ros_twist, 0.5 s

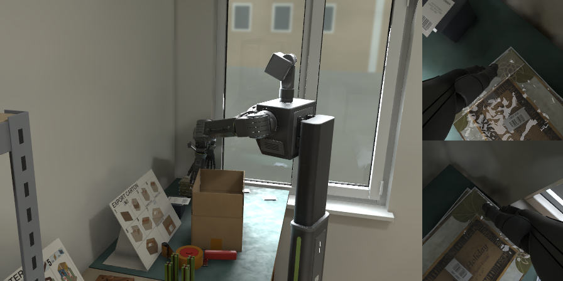R 624 -139 924, -14 62 -77, 33 -71 -63, 31, tips 58 74 73, 27 114 87, 5 121 94, -18 115 89, -39 96 78. L 588 -41 924, 30 -56 -77, 21 -75 62, 26, tips 51 -78 71, 27 -114 88, 5 -121 94, -18 -115 88, -40 -98 76. Base. Camera -764 1663 1714, 57 -77 -26, -80 -60 2

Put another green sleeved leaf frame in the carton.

right_twist: {linear: {x: -0.059, y: 0.080, z: 0.181}, angular: {x: 0.00, y: 0.00, z: 0.00}}
right_gripper: {position: 0.016}
right_thumb: {thumb_x: 0.000, thumb_y: 0.000, thumb_z: 0.000}
right_index: {index_x: 0.000, index_y: -0.003, index_z: 0.004}
right_middle: {middle_x: 0.000, middle_y: 0.000, middle_z: 0.000}
right_ring: {ring_x: 0.001, ring_y: -0.004, ring_z: 0.003}
right_little: {little_x: 0.000, little_y: 0.000, little_z: 0.000}
left_twist: {linear: {x: -0.061, y: 0.078, z: 0.179}, angular: {x: 0.00, y: 0.00, z: 0.00}}
left_gripper: {position: 0.012}
left_thumb: {thumb_x: 0.000, thumb_y: 0.000, thumb_z: 0.000}
left_index: {index_x: 0.000, index_y: 0.000, index_z: 0.000}
left_middle: {middle_x: 0.000, middle_y: 0.000, middle_z: 0.000}
left_ring: {ring_x: 0.001, ring_y: 0.003, ring_z: 0.001}
left_little: {little_x: 0.000, little_y: 0.000, little_z: 0.000}
cmd_vel: {linear: {x: 0.000, y: 0.000}, angular: {z: 0.000}}
